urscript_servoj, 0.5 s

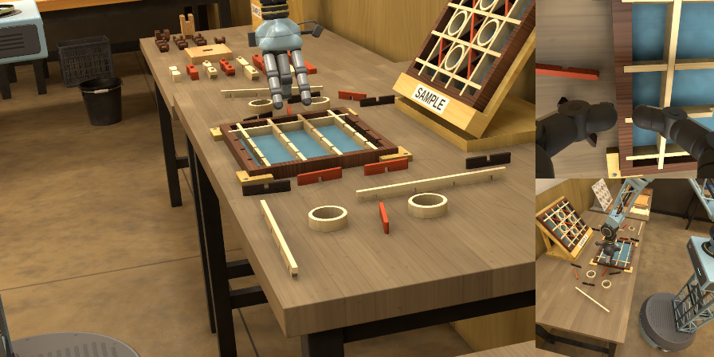R joints -10 46 -16 112 16 25 84, 661 -50 68, -1 -8 -100, -16 -98 8, 13, tips 0 -19 158, 30 121 160, 0 17 160, -30 120 160. Torso joints 624. Camera 141 -1736 508, 25 91 -34, 95 -30 -9
servoj([-0.1736, 0.7999, -0.2726, 1.9532, 0.2736, 0.4279, 1.4584])
rq_move(234)
set_thumb([0.000, -0.019, 0.158])
set_index([0.030, 0.121, 0.160])
set_middle([0.000, 0.017, 0.160])
set_ring([-0.030, 0.120, 0.160])
set_torso([0.624])

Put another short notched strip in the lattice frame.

servoj([-0.4641, 0.8555, -0.3542, 1.8275, 0.3670, 0.5645, 1.7912])
rq_move(233)
set_index([0.030, 0.124, 0.157])
set_ring([-0.030, 0.124, 0.157])
